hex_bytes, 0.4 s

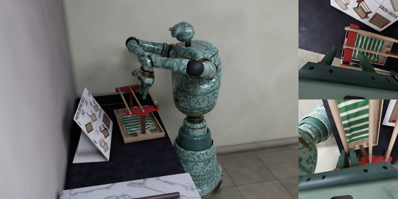R -50 744 1866, -5 98 18, -97 0 -24, 12. L -61 691 1608, -24 97 -3, -26 -3 97, 68. Base. Camera 1002, -1 41 91, 100 3 0

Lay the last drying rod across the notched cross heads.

8177F67FC8067EC7F1FFF8027FC7FD80080080060B800800800
